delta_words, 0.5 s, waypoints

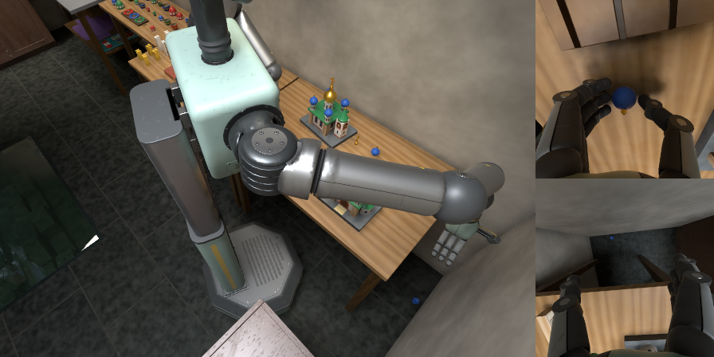R 556 949 379, 14 98 -15, -74 0 -67, 126, tips 0 -76 145, 23 74 147, 0 74 147, -23 74 147. L -31 1039 971, 0 100 0, 88 0 48, 39, tips 0 29 145, 23 -28 147, 0 -28 147, -23 -28 147. Base. Camera 1865, -4 82 56, 100 5 0

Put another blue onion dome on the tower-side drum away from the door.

R right 0t500500500i500500500m500500500r500500500 L down 6 tipaway 0 close 20t500492498i500506499m500505499r500505499 B500500500
